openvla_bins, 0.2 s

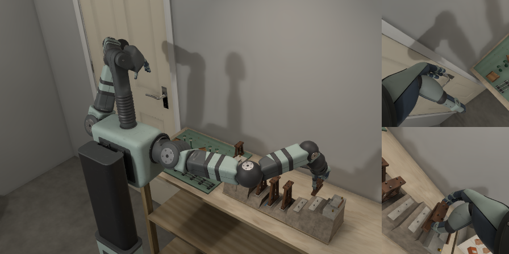R 505 222 1531, 6 85 52, 64 -44 63, 51, tips 11 7 104, 20 71 105, 5 71 105, -9 36 47. L -249 -273 1976, 6 85 52, -60 45 -66, 81, tips 13 10 103, 18 -89 104, 3 -89 105, -11 -90 102. Base. Camera 2092, -6 -85 -52

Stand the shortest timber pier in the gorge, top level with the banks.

129 129 128 128 128 128 116 128 128 128 128 128 128 128 128 128 128 128 128 129 128 127 128 128 128 255 128 128 128 128 128 128 128 128 128 128 128 128 128 128 128
